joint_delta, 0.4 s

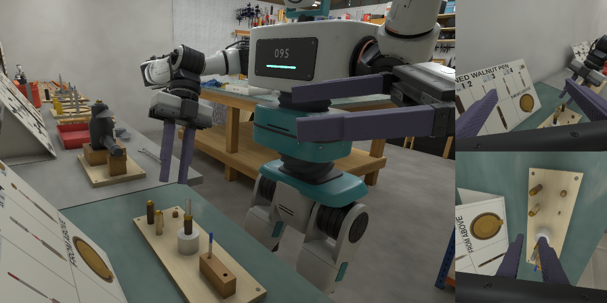R joints 78 25 -79 111 64 -78 -1, 466 28 145, 33 34 -88, -94 11 -31, 30. L joints 148 14 128 125 85 99 -150, 420 301 329, 67 -72 -18, -71 -69 14, 128. Torso joints 380. Base. Camera 702 522 385, -57 -76 -32, -80 59 4

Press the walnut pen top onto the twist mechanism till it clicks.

R518617370628333615090500 L500500500500501499499500 B500500500
